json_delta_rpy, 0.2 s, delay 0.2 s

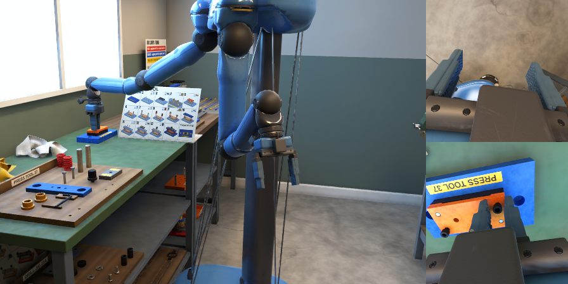R 561 -612 920, -1 0 -100, 46 89 0, 23. L 50 554 998, -4 39 -92, 100 9 0, 94. Base. Camera 487 1535 1376, -24 -94 -24, -97 24 2

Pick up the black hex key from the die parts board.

{"right": {"position": {"x": -5.2, "y": 1.5, "z": 23.1}, "rotation": {"roll": -0.8, "pitch": -0.7, "yaw": 4.8}}, "left": {"position": {"x": 35.7, "y": -3.0, "z": -2.7}, "rotation": {"roll": -0.4, "pitch": 0.3, "yaw": -1.8}}}
